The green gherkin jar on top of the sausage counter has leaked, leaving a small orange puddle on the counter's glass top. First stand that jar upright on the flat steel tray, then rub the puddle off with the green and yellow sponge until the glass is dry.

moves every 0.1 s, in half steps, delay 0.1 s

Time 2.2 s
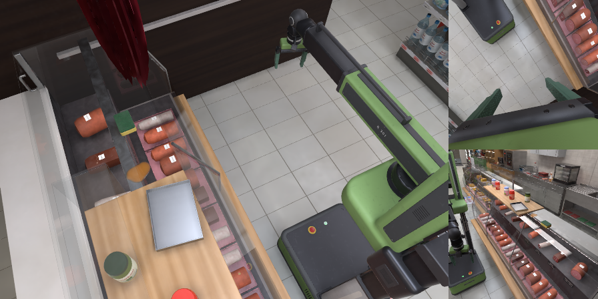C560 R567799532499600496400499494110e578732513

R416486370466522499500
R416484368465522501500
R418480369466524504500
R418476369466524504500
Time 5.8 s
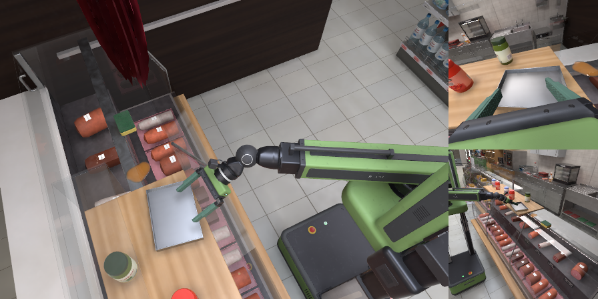C560 R459765347423549459453500588110e536732373

R435488369498520506500
R437490370498520506500
R441492378499520504500
R447492389499518504500
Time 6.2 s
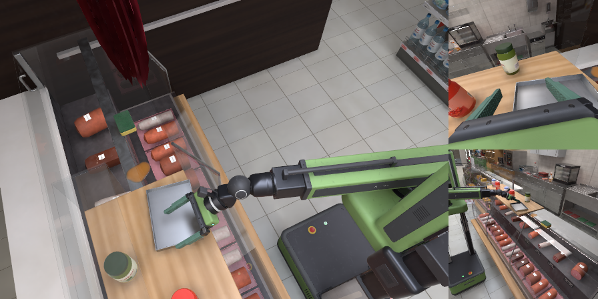C560 R449764326418547467463500593110e529732351

R456494410499514504500
R468494434499510502500
R479496460
hold
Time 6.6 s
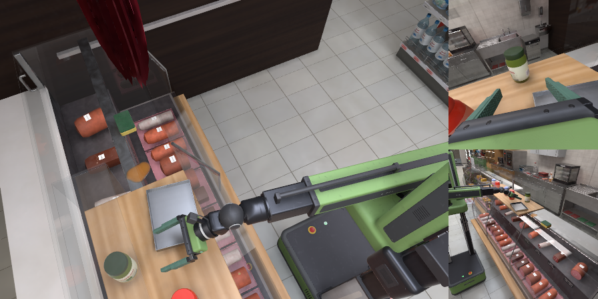C560 R441763309415546475472500596110e522732332

R497498492
hold
hold
hold
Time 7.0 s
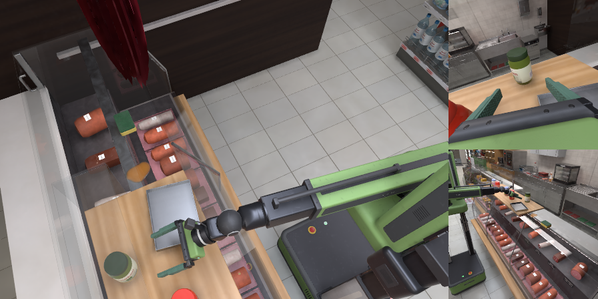C560 R440763308415546475473500596110e522732331

R474506494501500498500
R445512487502500494496
R412522478504500491500
R395528472505500487496
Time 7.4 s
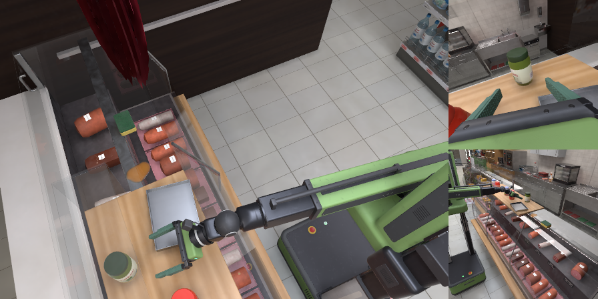C560 R436764306415547476472500596106e514732329

R393528471503500486500
R403526473503500488500
R417520476502500490500
R432516482503500493500
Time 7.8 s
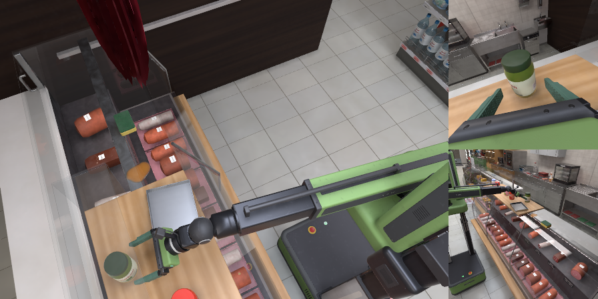C560 R421768302418553477472500596105e499732325

R442514484503500493500
R451512487
R467508491
hold
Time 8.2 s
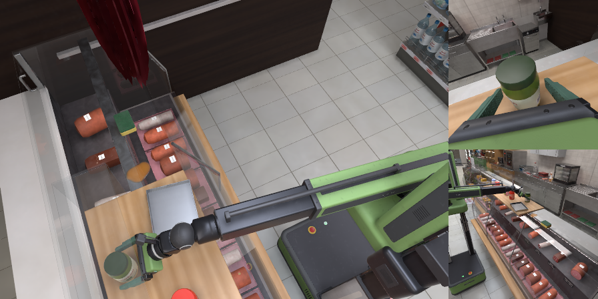C560 R411770299421557477472500596105e487732321

hold
R500500500500500500500
R500500500
hold
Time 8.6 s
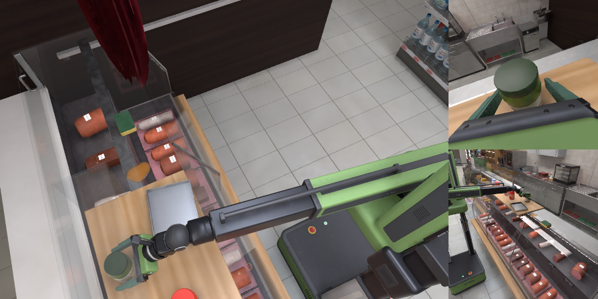C560 R408771299421558478472500596105e485732321

R500500500500500500460
R500500500500500500460
R500500500500500500460
R500500500500500500460
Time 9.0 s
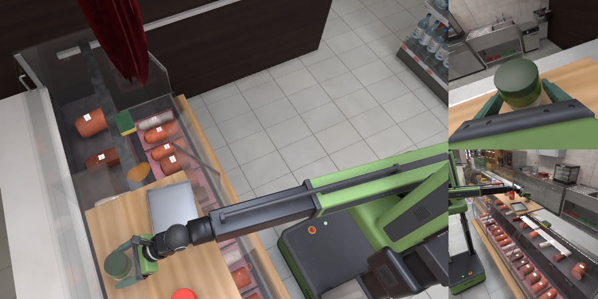C560 R408771299421558478472500596077e485732320

R500500500500500500490
R500500500500500500490
R500500500500500500490
hold
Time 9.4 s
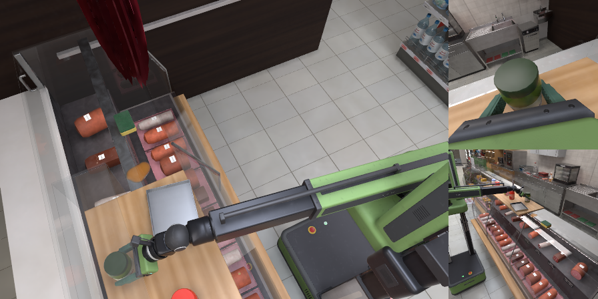C560 R408771299421558478472500596075e485732320

hold
hold
hold
R500494500
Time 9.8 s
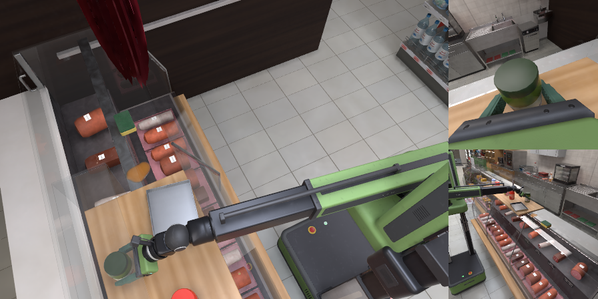C560 R408771299421558478472500596075e485732320

R500482500e500482500
R500464500e500466500
R501448503e502452501
R503444503e504448501
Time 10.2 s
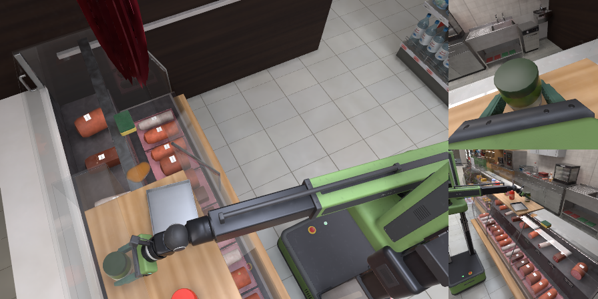C560 R408769299422558478472500596075e485730320

R501454503e502462501
R502474501e502478501
Re500492500
hold
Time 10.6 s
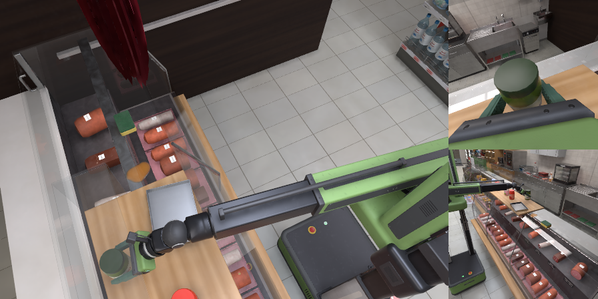C560 R408762299421558478472500596075e485723320

hold
R516498519500502500500
R533498543500504500500
R550496569500508500500
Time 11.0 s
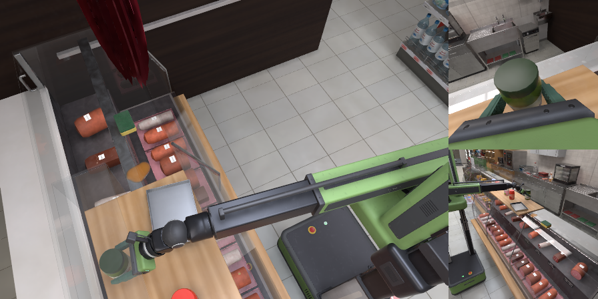C560 R409762299421558478473500596075e485723321

R563496585500510500500
R570498596500510500500
R573500598500510500500
R575500600500510500500
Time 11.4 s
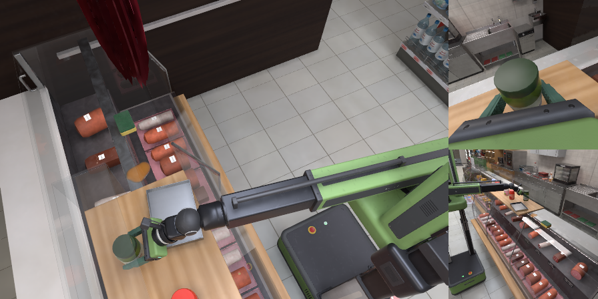C560 R419761313420557482477500597075e498723332

R576500601500512500500
R576500601500512500500
R575500600500512500500
R572500597500510500500
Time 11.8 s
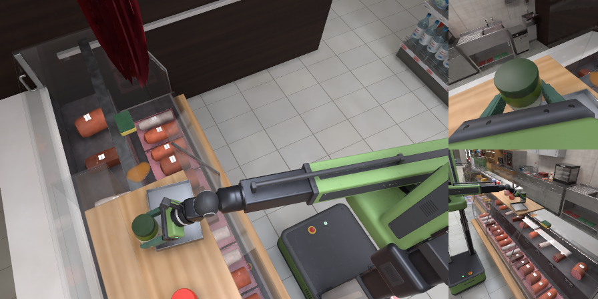C560 R431761329419557486483500599075e511723344

R567500591500510500500
R556500576500508500500
R545500561
R528500539500504500500
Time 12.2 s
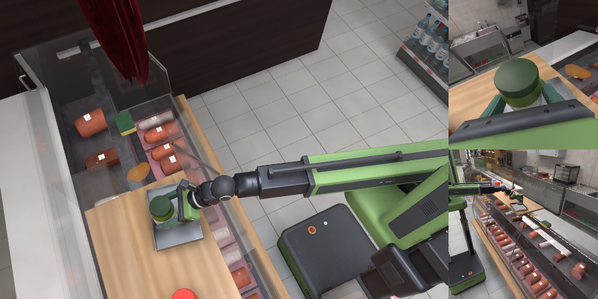C560 R441761343419557490488500599075e521723353

hold
hold
hold
R502498501
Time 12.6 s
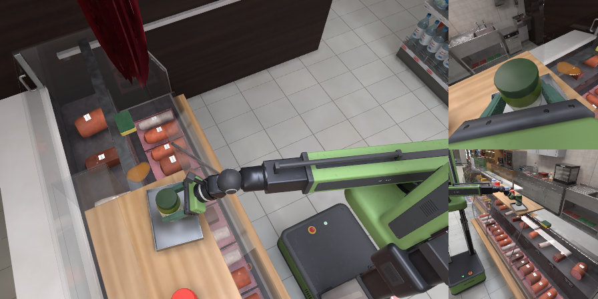C560 R443761346419558491489500599075e523723354

hold
R502502501e503506499
R502516501e503520499
R502534501e501536498
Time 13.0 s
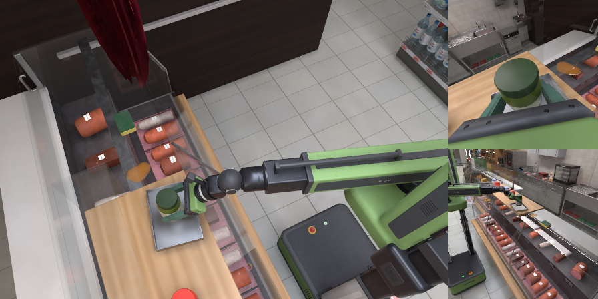C560 R443762346419557491490500599075e523723354

R502546501e501548498
R500548500e503550499
R500534500e501538498
R502518501e501522498
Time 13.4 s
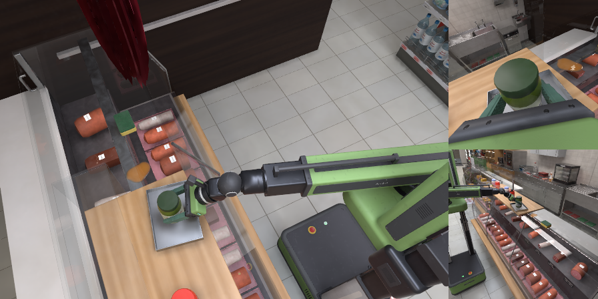C560 R443768346419557491490500599075e523731354

hold
hold
hold
R502498501500500500525
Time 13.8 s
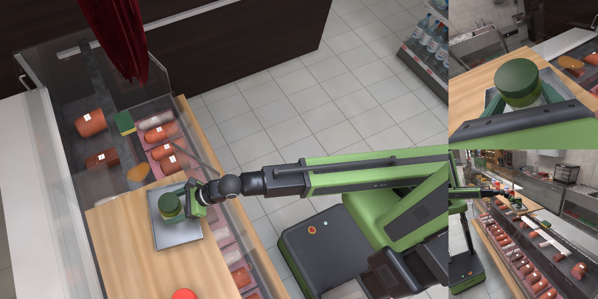C560 R443770346419557491490500599075e523731354

R500500500
hold
hold
hold
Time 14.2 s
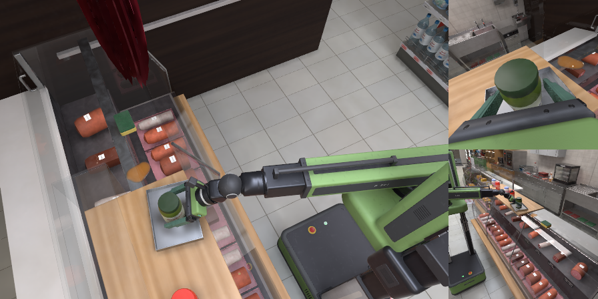C560 R443770346419557491490500599100e523731354

R516500504
R541496510501502503500
R564490529500506506500
R574482557500512511500
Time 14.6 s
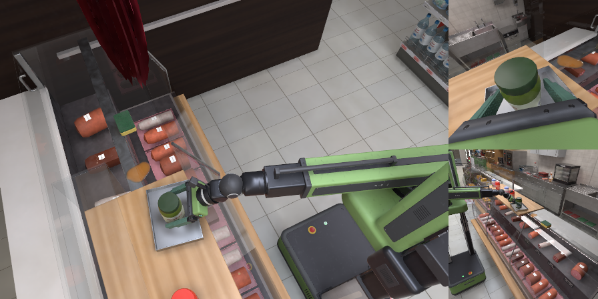C560 R447770347418557492490500600100e528731355

R557478589499520513500
R527476616499528513503
R495474633499534513500
R469474640502538512500
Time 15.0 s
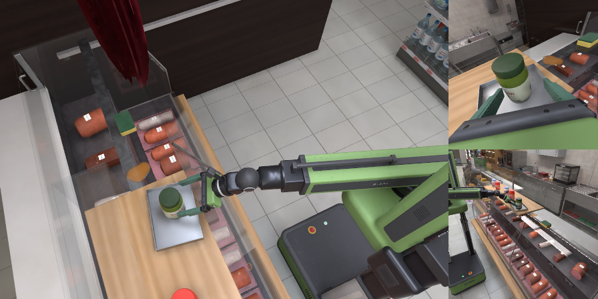C560 R455766361414552501501500600103e537732363

R451474642502538512500
R437474639502540512500
R428474635502540512500
R419474629505540510500
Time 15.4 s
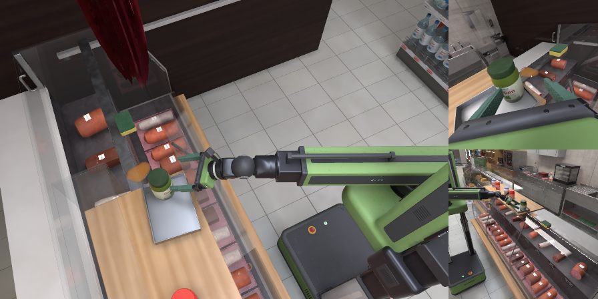C560 R447763383413546519521500598103e529732371

R412472625505538510500
R406472620506538511503
R403472615506538511500
R399472611506538511500
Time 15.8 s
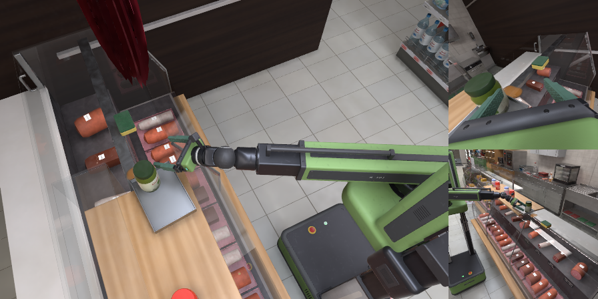C560 R436759400416542535538500592106e517731375

R396474605506536511500
R395472603506536511500
R398474595506534511500
R404476587507532509500
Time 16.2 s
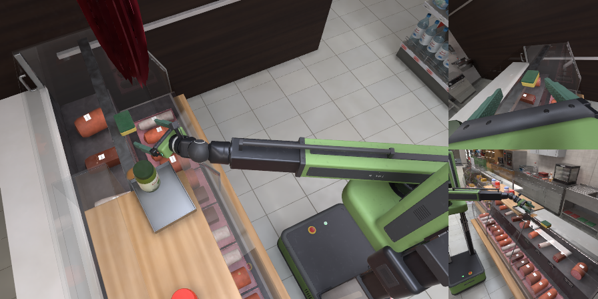C560 R417755420424536554558500581106e490731382

R418480571508526507500
R435482556507520505500
R458488537505514504500
hold
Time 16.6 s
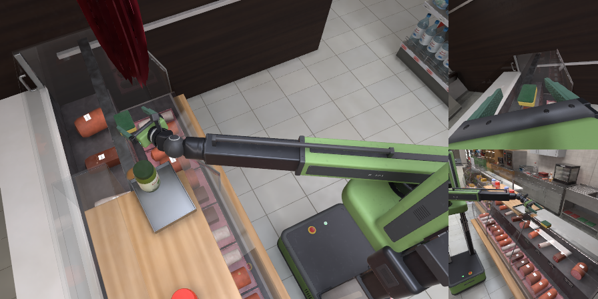C560 R405753431431531566569500572106e474732385

R491494507
hold
hold
hold
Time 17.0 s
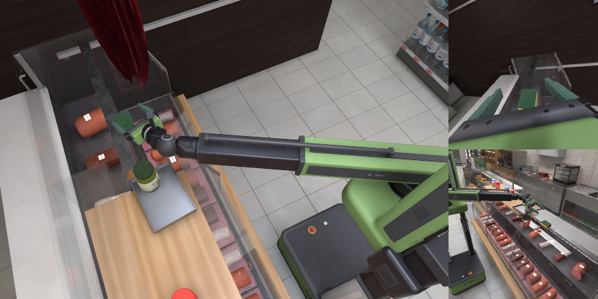C560 R403752433432530567571500571106e473732385

R500502500
R500510500e500510500
R500528500e500526500
R500548500e499544502
